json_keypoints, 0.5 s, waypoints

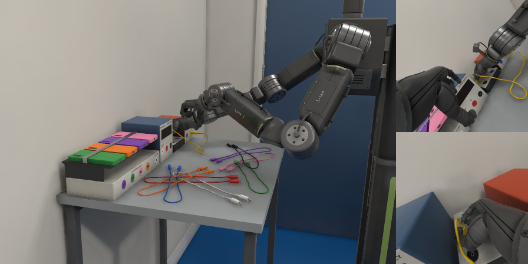R 719 25 886, 45 76 -47, 84 -53 -6, 7, tips 14 26 91, 15 54 92, 6 37 62, -8 34 55, -18 33 49. L 569 132 968, 37 -21 -90, -78 46 -43, 44, tips 13 0 101, 13 -78 102, 6 -36 63, -8 -34 56, -17 -33 50. Base. Camera 175 1392 1255, 27 -93 -24, -96 -28 1
{"right": {"points": [665.3, -66.2, 941.6, 707.9, 32.5, 886.5, 730.7, 18.1, 885.0], "thumb": [14.5, 25.7, 90.6], "index": [14.8, 53.9, 91.8], "middle": [5.5, 36.8, 61.7], "ring": [-8.5, 33.9, 54.6], "little": [-17.9, 33.0, 49.1]}, "left": {"points": [525.0, 158.0, 1076.8, 544.1, 147.0, 954.6, 594.1, 117.6, 981.9], "thumb": [12.8, -0.4, 100.9], "index": [12.9, -78.0, 101.5], "middle": [5.6, -36.4, 62.7], "ring": [-8.1, -34.2, 55.7], "little": [-17.5, -32.7, 49.8]}, "base": [0.0, 0.0, 0.000]}

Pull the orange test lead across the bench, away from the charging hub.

{"right": {"points": [519.6, -85.1, 1038.2, 561.9, 13.8, 983.3, 584.7, -0.4, 981.7], "thumb": [14.6, 26.1, 90.1], "index": [14.8, 52.7, 91.6], "middle": [5.5, 36.9, 61.4], "ring": [-8.5, 33.9, 55.4], "little": [-17.6, 33.0, 49.1]}, "left": {"points": [524.9, 157.3, 1076.7, 543.9, 146.3, 954.4, 593.9, 116.8, 981.7], "thumb": [12.9, -1.1, 100.6], "index": [13.0, -77.6, 101.5], "middle": [5.6, -36.4, 62.8], "little": [-17.7, -33.1, 49.5]}, "base": [0.1, 0.0, 0.000]}
